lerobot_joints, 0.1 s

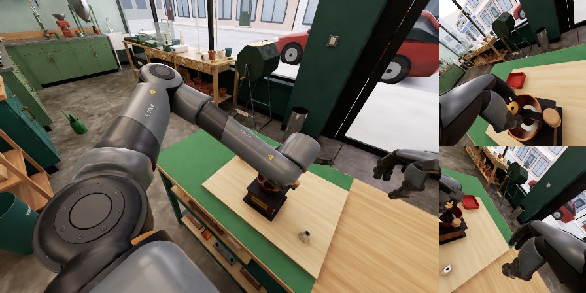R joints 76 71 -60 102 -98 64 -155, 568 -100 1136, 0 -1 -100, 90 44 0, 41, tips 17 18 123, 26 75 125, 6 76 125, -13 40 67. L joints 89 65 -98 129 57 -89 131, 530 157 1018, 0 -1 -100, -72 -69 0, 32, tips 16 -22 124, 26 -71 125, 6 -71 124, -13 -42 58. Torso joints 706. Camera 114 54 1469, 57 50 -66, 66 -75 0
{"right_j1.pos": 76.2, "right_j2.pos": 70.6, "right_j3.pos": -59.7, "right_j4.pos": 102.4, "right_j5.pos": -97.6, "right_j6.pos": 63.9, "right_j7.pos": -154.8, "right_grip.pos": 43, "right_thumb_x.pos": 16.9, "right_thumb_y.pos": 18.1, "right_thumb_z.pos": 123.4, "right_index_x.pos": 26.1, "right_index_y.pos": 75.5, "right_index_z.pos": 124.6, "right_middle_x.pos": 5.6, "right_middle_y.pos": 75.7, "right_middle_z.pos": 124.6, "right_ring_x.pos": -13.1, "right_ring_y.pos": 40.2, "right_ring_z.pos": 67.2, "left_j1.pos": 89.2, "left_j2.pos": 65.3, "left_j3.pos": -97.8, "left_j4.pos": 128.9, "left_j5.pos": 57.1, "left_j6.pos": -89.4, "left_j7.pos": 130.6, "left_grip.pos": 33, "left_thumb_x.pos": 16.5, "left_thumb_y.pos": -22.3, "left_thumb_z.pos": 123.7, "left_index_x.pos": 25.7, "left_index_y.pos": -70.9, "left_index_z.pos": 124.8, "left_middle_x.pos": 5.6, "left_middle_y.pos": -70.6, "left_middle_z.pos": 124.2, "left_ring_x.pos": -13.4, "left_ring_y.pos": -41.9, "left_ring_z.pos": 57.7, "t1.pos": 705.9}

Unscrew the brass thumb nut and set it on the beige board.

{"right_j1.pos": 76.2, "right_j2.pos": 70.6, "right_j3.pos": -59.7, "right_j4.pos": 102.3, "right_j5.pos": -97.6, "right_j6.pos": 63.9, "right_j7.pos": -155.0, "right_grip.pos": 43, "right_thumb_x.pos": 17.1, "right_thumb_y.pos": 17.7, "right_thumb_z.pos": 123.3, "right_index_x.pos": 25.9, "right_index_y.pos": 75.4, "right_index_z.pos": 124.4, "right_middle_x.pos": 5.6, "right_middle_y.pos": 75.9, "right_middle_z.pos": 124.6, "right_ring_x.pos": -13.1, "right_ring_y.pos": 41.0, "right_ring_z.pos": 66.8, "left_j1.pos": 87.4, "left_j2.pos": 74.8, "left_j3.pos": -100.5, "left_j4.pos": 133.6, "left_j5.pos": 45.1, "left_j6.pos": -71.3, "left_j7.pos": 107.2, "left_grip.pos": 38, "left_thumb_x.pos": 16.5, "left_thumb_y.pos": -20.3, "left_thumb_z.pos": 123.7, "left_index_x.pos": 26.4, "left_index_y.pos": -73.2, "left_index_z.pos": 124.8, "left_middle_x.pos": 5.6, "left_middle_y.pos": -72.9, "left_middle_z.pos": 124.2, "left_ring_x.pos": -13.5, "left_ring_y.pos": -40.9, "left_ring_z.pos": 63.3, "t1.pos": 706.0}
